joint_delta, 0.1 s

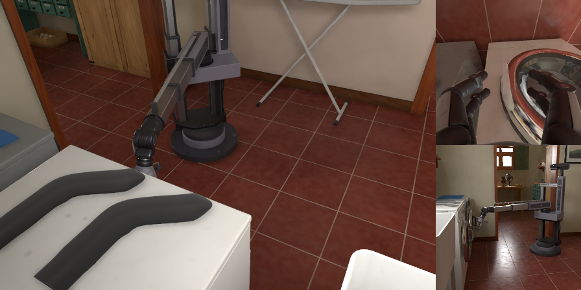R joints 24 234 228 -3 -64 -68, 999 -443 512, 37 -22 -90, 69 71 11, 70, tips 18 -43 147, 18 43 147, -18 43 147, -18 -43 147. Torso joints 403. Camera 1956 -377 1452, -78 19 -60, 26 96 -4

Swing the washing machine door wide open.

R500500500500501500501t500500500i500500500m500500500r500500500 T473
